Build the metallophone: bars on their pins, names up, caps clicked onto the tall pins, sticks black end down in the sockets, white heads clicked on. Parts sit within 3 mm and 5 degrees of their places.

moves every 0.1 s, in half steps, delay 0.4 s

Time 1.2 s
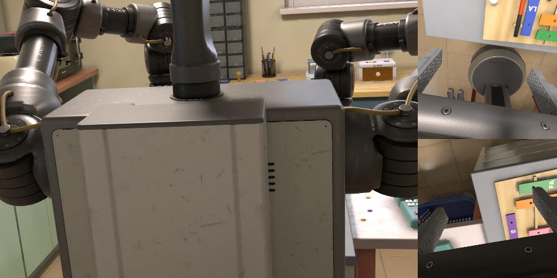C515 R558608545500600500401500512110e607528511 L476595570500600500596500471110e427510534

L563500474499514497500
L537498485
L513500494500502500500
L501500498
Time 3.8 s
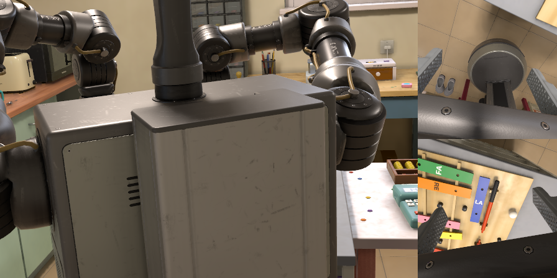C515 R489608563500600500408500460110e544528560 L430595547500600500600500506110e396510492

B500500587
B500500584
B500500583
B500500581
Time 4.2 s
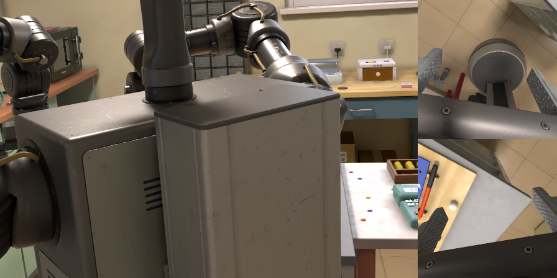C515 R458608560500600500419500441110e517528568 L405595531500600500596500528110e385510473

B500500576
B500500573
B500500568
L502500501 B500500564
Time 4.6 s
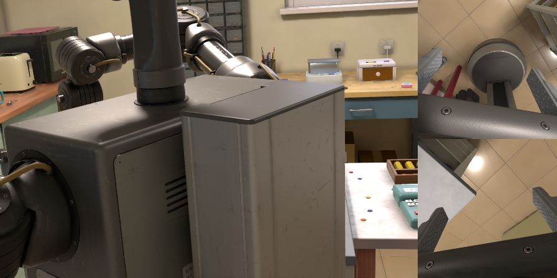C515 R426608547500600500437500423110e481528570 L382595506500600500586500551110e376510445

B500500558
B500500552
L501500503 B500500546
B500500539
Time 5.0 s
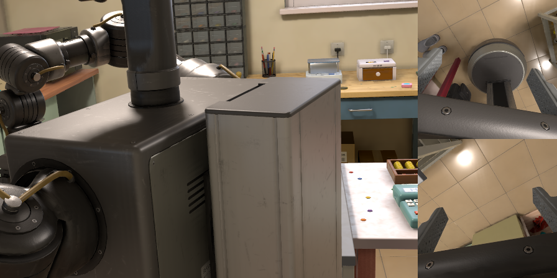C515 R401608531500600500455500411110e450528565 L367594481500600500573500569110e375510420

R501498503 B500500532
B500500525
R501500503 B500500519
R502500501 L501498503 B500500511
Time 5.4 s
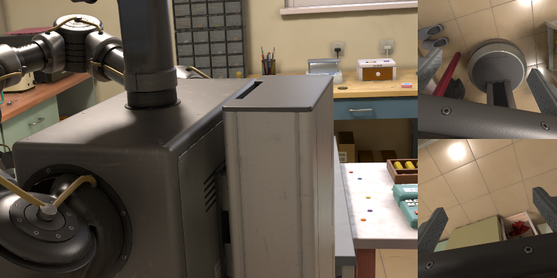C515 R385608514500600500471500404110e425528555 L359595459500600500560500580110e378510399

R504500501
B503500498
R501500503 B507500494
B512500490
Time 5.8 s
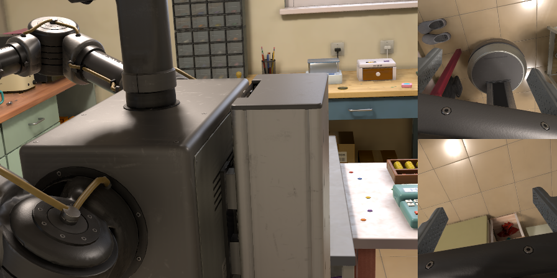C515 R379608507500600500477500403110e419528552 L357595451500600500554500584110e380510394

B517500487
B521500483
B525500480
L501500503 B529499476
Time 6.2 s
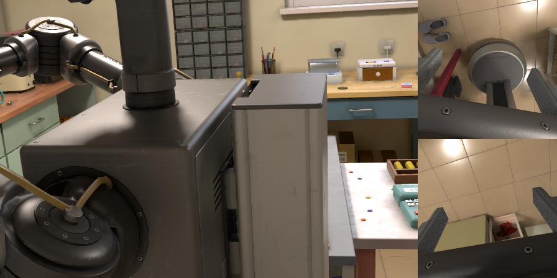C515 R378608508500600500477500403110e417528553 L356594451500600500555500584110e377510395

L501500503 B534499473
B538499471
R499502502 B542499469
B546499465
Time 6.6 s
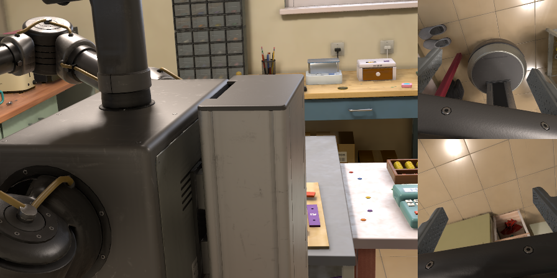C515 R373608515500600500472500404110e414528559 L348594460500600500559500581110e366510404

B549498462
B552498459
R501500503 B556498457
B559498456
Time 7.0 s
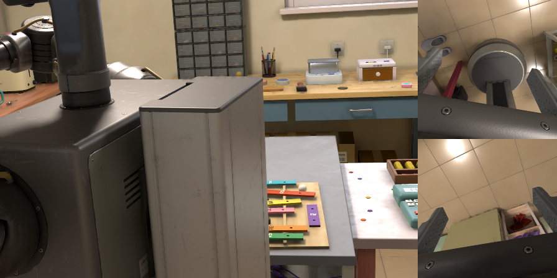C515 R367608528500600500465500406110e411528567 L338594475500600500565500576110e352510416

B562497452
B564497450
L501500503500502500500 B567497449
B569497449
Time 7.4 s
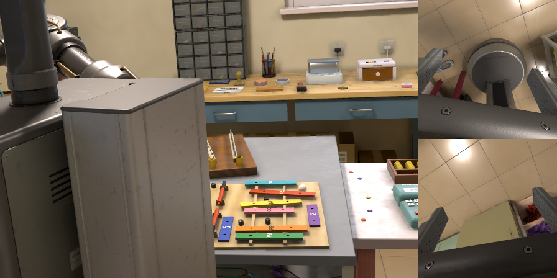C515 R358608551500600500453500412110e407528586 L322594502500600500574500567110e325510445

L502500501 B572496445
B572496444
B574496444
B575496444
